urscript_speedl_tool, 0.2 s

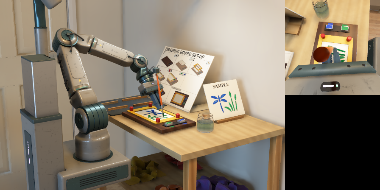R 72 558 1911, 42 81 -41, -70 0 -72, 6. Base. Camera 631, 0 25 97, 100 1 0

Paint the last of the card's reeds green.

speedl(in_tool([0.007, -0.033, 0.025, 0.00, 0.00, 0.00]), a=5)
rq_move(255)
set_base([0.000, 0.000, 0.00])
